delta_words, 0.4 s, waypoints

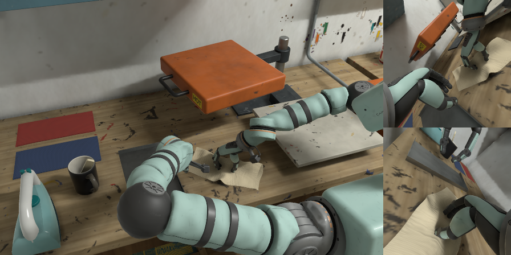R 103 818 840, -1 100 0, -94 -1 34, 32, tips 12 16 105, 18 60 105, 3 60 105. L -20 740 773, 2 98 17, -11 17 -98, 20, tips 12 -23 104, 18 -56 105, 4 -56 105. Camera 832, -1 61 79, 100 1 0

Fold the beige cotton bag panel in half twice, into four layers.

R right 5 down 3 near 2 close 22t501515497i499488498m500491499 L right 0 open 1t500500500i500500500m500501500
